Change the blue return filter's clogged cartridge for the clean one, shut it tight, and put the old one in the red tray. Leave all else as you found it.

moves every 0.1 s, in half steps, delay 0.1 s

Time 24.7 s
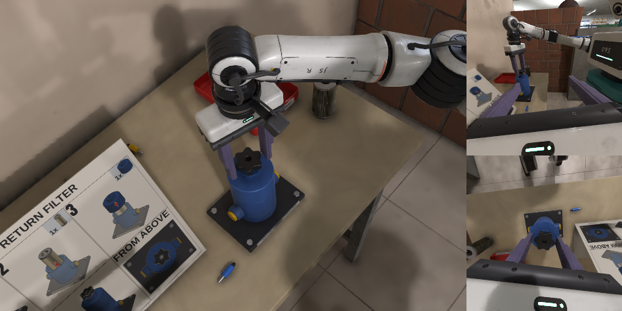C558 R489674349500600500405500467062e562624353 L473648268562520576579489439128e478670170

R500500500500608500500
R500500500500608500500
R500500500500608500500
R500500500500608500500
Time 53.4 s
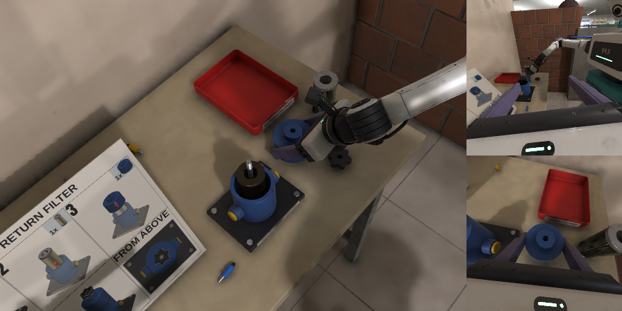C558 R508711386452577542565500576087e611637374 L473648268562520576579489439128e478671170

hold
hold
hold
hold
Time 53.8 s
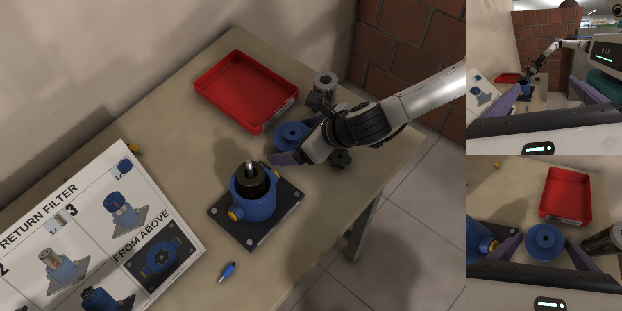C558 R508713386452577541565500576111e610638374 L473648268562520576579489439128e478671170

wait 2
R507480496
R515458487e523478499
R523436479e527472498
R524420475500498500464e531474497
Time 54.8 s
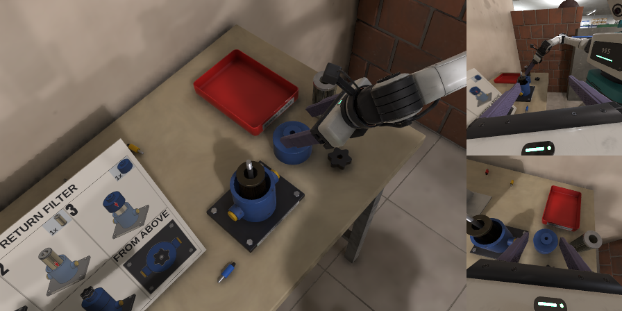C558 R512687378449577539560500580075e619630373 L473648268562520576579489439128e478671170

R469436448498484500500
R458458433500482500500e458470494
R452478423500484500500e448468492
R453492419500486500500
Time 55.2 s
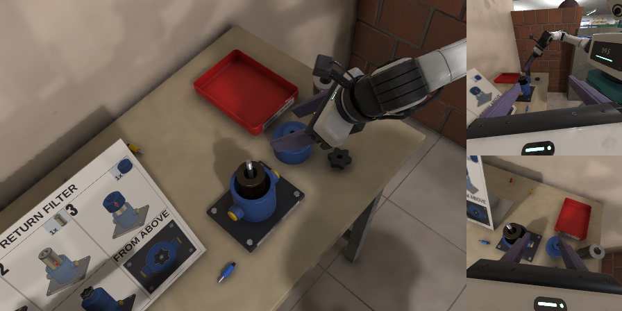C558 R505674366444577531549500587075e614624372 L473648268562520576579489439128e478671170

R454502423500486500500
R456508432500486500500
R459522455500490500500
R463538481
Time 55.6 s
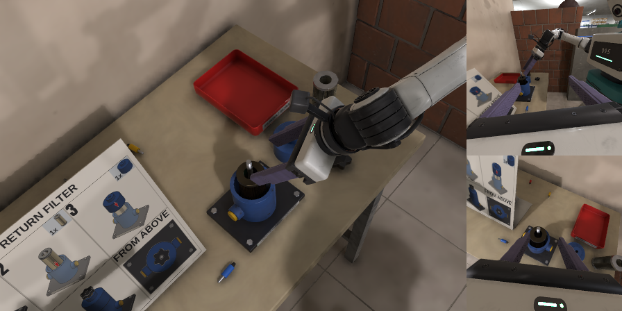C558 R494676349442577526540499592075e598620370 L473648268562520576579489439128e478671170

R467550500
R471550510500498502500e480518499
R477542509
R482532508
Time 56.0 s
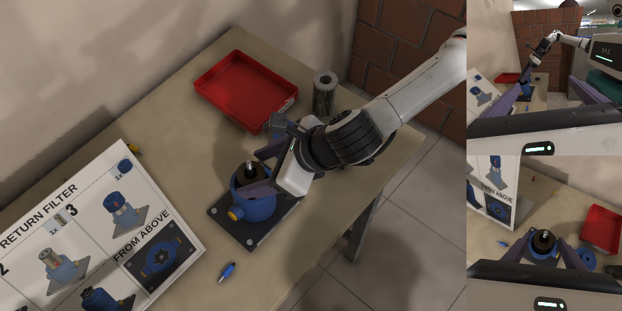C558 R488685350442577525539500592075e593623369 L473648268562520576579489439128e478671170

R491518504
R498506501
hold
R500500500500500500460
R500500500500500500460
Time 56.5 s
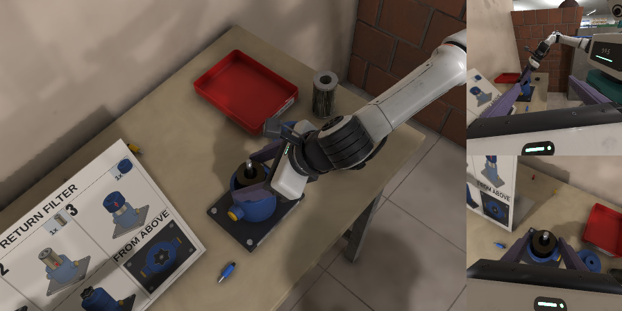C558 R486689351441577525539500592075e591625369 L473648268562520576579489439128e478671170

R500500500500500500460
hold
hold
R500500500500500500460
R500500500500500500490
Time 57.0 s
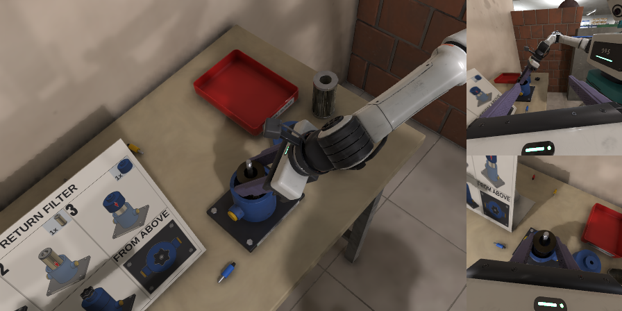C558 R486689351441577525539500592053e591625369 L473648268562520576579489439128e478671170

R500500500500500500490
R500500500500500500490
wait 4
R500480500
R500456500500502500500
R500428502500504500500
R500410500500506500500
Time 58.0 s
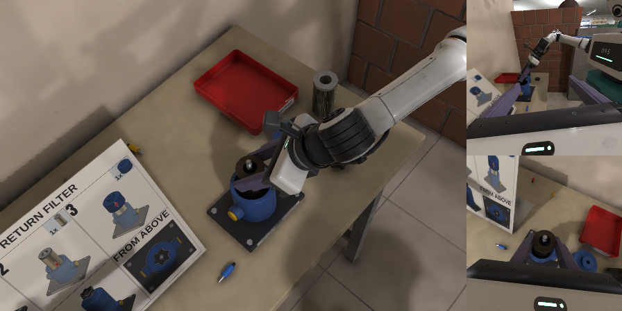C558 R486682351442577526540500592053e591624369 L473648268562520576579489439128e478671170

R500398500500508500500e500450484
R500396500500508500500e498448481
R500396500500508500500e496454481
R501402504500508500500e496460481
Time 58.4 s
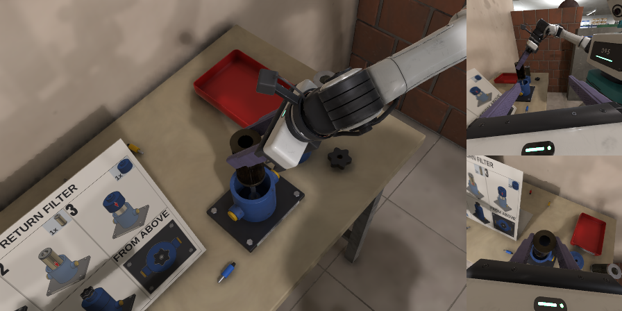C558 R486660351443577528545500589053e591614366 L473648268562520576579489439128e478671170

R501424521502508500500e501472486
R500446543501508502500e507486496
R500472570500508502500e513502505
R501490591500508500500e518512512
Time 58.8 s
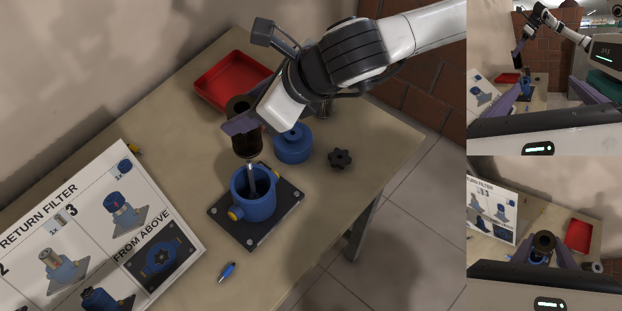C558 R486644358445577532550500586053e591607363 L473648268562520576579489439128e478671170

R503500601500508500500e515518514
R502500605502508500500e514516511
R502500605502508500500
R502500605502508500500
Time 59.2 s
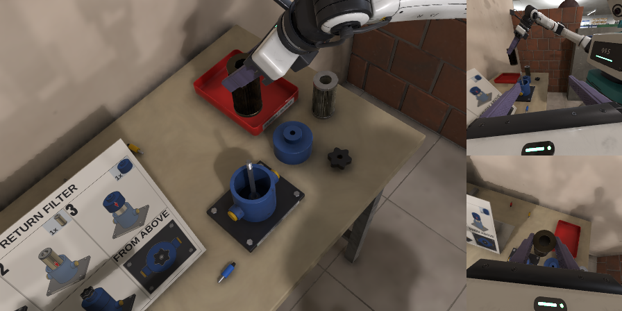C558 R487644380447577535555500583053e594611365 L473648268562520576579489439128e478671170

R502504605500508502500
R501514601500510502500
R501534593502510500500
R501556582502510500500
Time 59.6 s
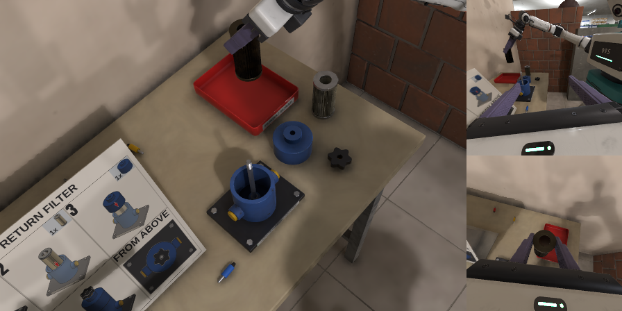C558 R487647403449577538561501579053e593615367 L473648268562520576579489439128e478671170

R501574566502510500500
R501588549502508500500
R500596535502508500500
R501598529500508500500e496534507
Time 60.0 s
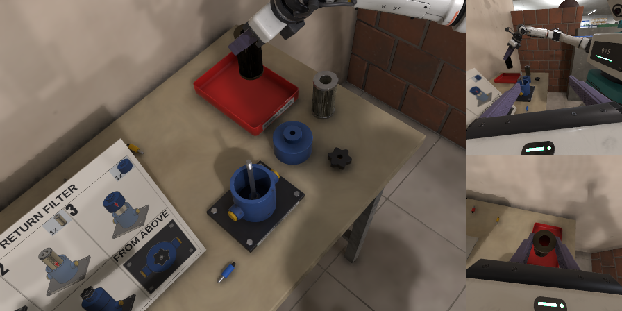C558 R488665417452577542566500575053e592622369 L473648268562520576579489439128e478671170

R501598521500508500500e497534505
R501594513500508502500e497534505
R501576506
R501554502500502500500
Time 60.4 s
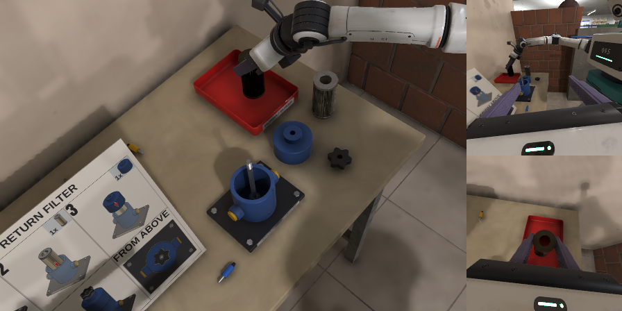C558 R488686421454577545570500571053e591630370 L473648268562520576579489439128e478671170

R502540499
R500532498500500500523
R500520500
hold
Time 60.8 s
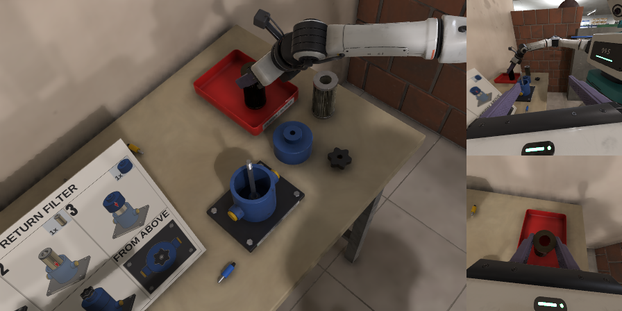C558 R488695421455577545571500571053e590634371 L473648268562520576579489439128e478671170

hold
hold
hold
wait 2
R506482493
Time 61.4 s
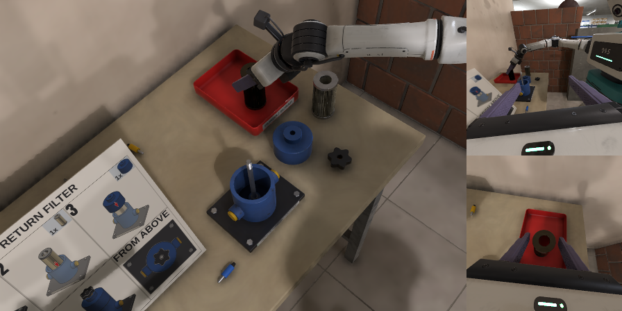C558 R488695421455577545571500571076e590635371 L473648268562520576579489439128e478671170

R513462487
R525444481500502500500
R535440475500502500512
R549452475500504500500
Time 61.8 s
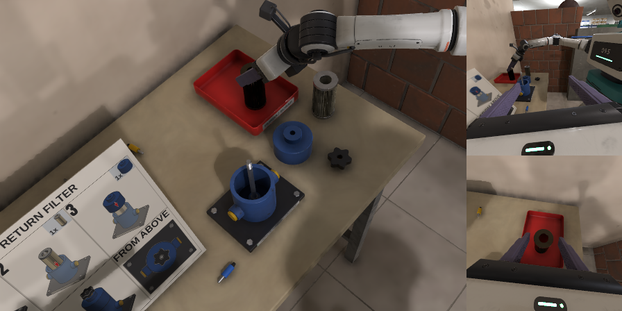C558 R492686418455577546571500570076e595631371 L473648268562520576579489439128e478671170

R565472476500506498500
R577490477500508498500e570492506
R586500477500508500500e577496504
R588504477500510500500
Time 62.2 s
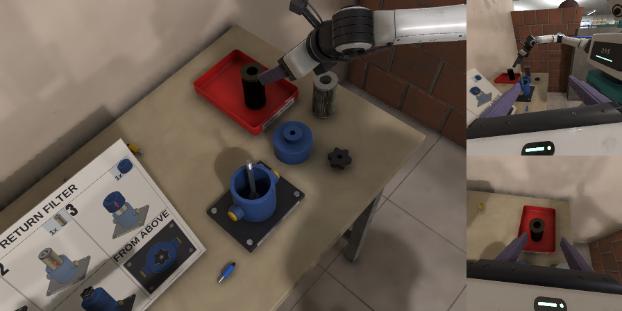C558 R507680412457576548575500567088e608628373 L473648268562520576579489439128e478671170

R589504478498510500500
R588504477498510500500
R581504478500508500500
R563504484500506498500
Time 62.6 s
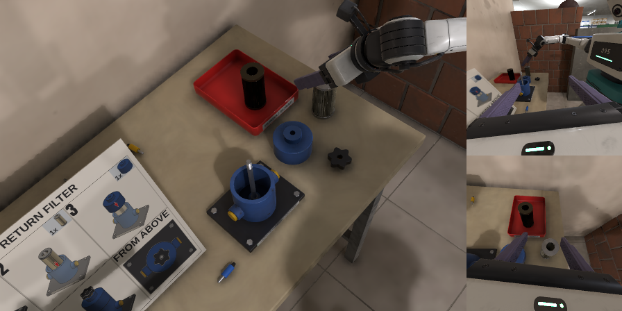C558 R526681407460576551579500561088e626631372 L473648268562520576579489439128e478671170

R542504489499506498500
R520502494
hold
R502500500
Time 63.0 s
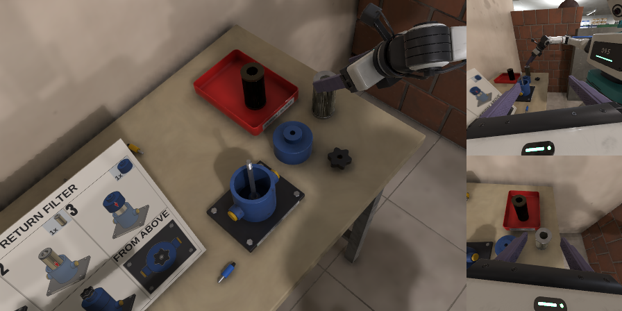C558 R534681405462576553581500559088e635633371 L473648268562520576579489439128e478671170

hold
hold
R494518509500500500488
R486536515
R483544519
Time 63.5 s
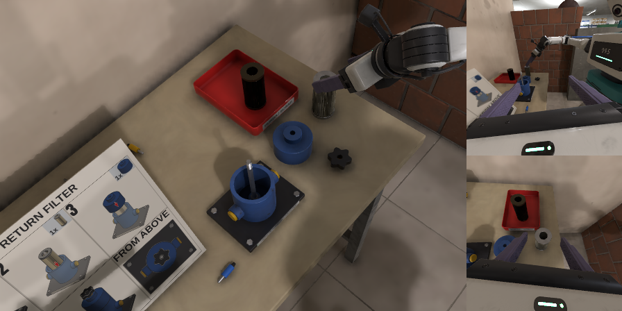C558 R533684406462576552581500559088e634633371 L473648268562520576579489439128e478671170

R483544521
R486536517e487498503
R489528514
R491522512
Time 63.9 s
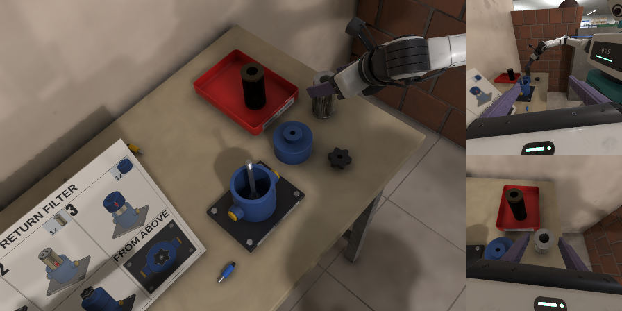C558 R530692410462576552581500559076e630634372 L473648268562520576579489439128e478671170

R494522509
R497514505
hold
hold
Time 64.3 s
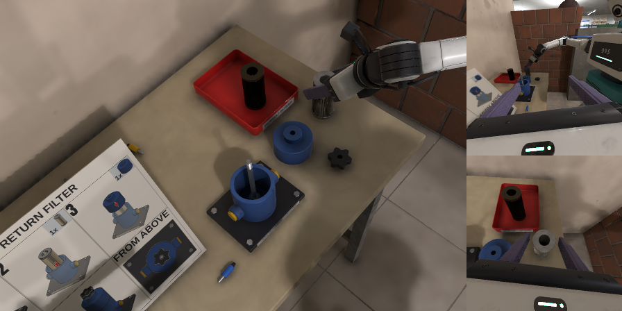C558 R529696412462576552581500559076e628635372 L473648268562520576579489439128e477671170

R500500500500500500460
R500500500500500500460
R500500500500500500460
hold
R500500500500500500460
